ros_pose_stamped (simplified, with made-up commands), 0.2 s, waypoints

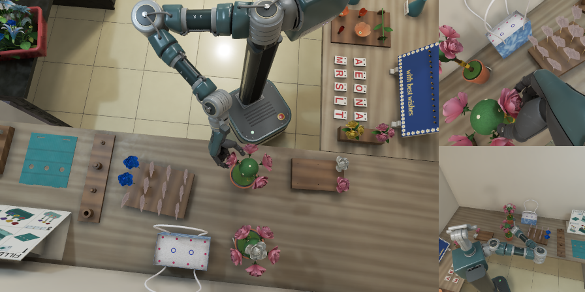R 336 -419 263, 67 39 -64, 13 -90 -42, 36, tips 15 11 125, 15 81 126, 7 42 70, -10 40 62, -21 39 56. Base. Camera 467 -546 1238, -20 11 -97, 49 87 0
pose: {position: {x: 0.3363, y: -0.4186, z: 0.2626}, orientation: {x: -0.904, y: 0.021, z: -0.364, w: 0.223}}
gripper: {position: 0.0361}
thumb: {thumb_x: 0.0148, thumb_y: 0.0106, thumb_z: 0.1247}
index: {index_x: 0.0148, index_y: 0.0812, index_z: 0.1259}
middle: {middle_x: 0.0067, middle_y: 0.0421, middle_z: 0.0702}
ring: {ring_x: -0.0100, ring_y: 0.0401, ring_z: 0.0621}
little: {little_x: -0.0214, little_y: 0.0387, little_z: 0.0558}
base: {forward: 0.0000, left: 0.0000, turn_left: 0.000}

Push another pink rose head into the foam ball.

pose: {position: {x: 0.3348, y: -0.4183, z: 0.2632}, orientation: {x: -0.904, y: 0.038, z: -0.365, w: 0.219}}
gripper: {position: 0.0421}
thumb: {thumb_x: 0.0149, thumb_y: 0.0081, thumb_z: 0.1247}
index: {index_x: 0.0148, index_y: 0.0849, index_z: 0.1258}
middle: {middle_x: 0.0058, middle_y: 0.0440, middle_z: 0.0738}
ring: {ring_x: -0.0101, ring_y: 0.0393, ring_z: 0.0639}
little: {little_x: -0.0211, little_y: 0.0386, little_z: 0.0578}
base: {forward: 0.0001, left: 0.0001, turn_left: 0.000}
